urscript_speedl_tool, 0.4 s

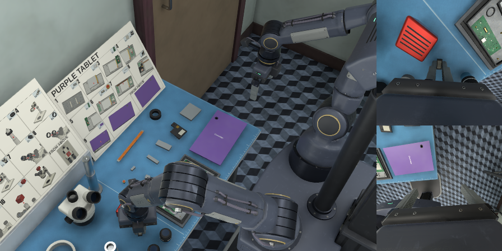R 270 1149 1026, 0 100 0, 55 0 84, 110. L -127 1347 591, 0 100 0, 99 0 11, 13. Base. Camera 2161, 1 80 60, 100 -2 0

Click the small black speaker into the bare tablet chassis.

speedl(in_tool([0.000, 0.000, 0.000, 0.00, 0.00, 0.00]), a=5) # right
rq_move(0) # right
speedl(in_tool([-0.001, 0.001, -0.074, 0.00, 0.00, 0.09]), a=5) # left
rq_move(234) # left
set_base([0.000, 0.000, 0.000])
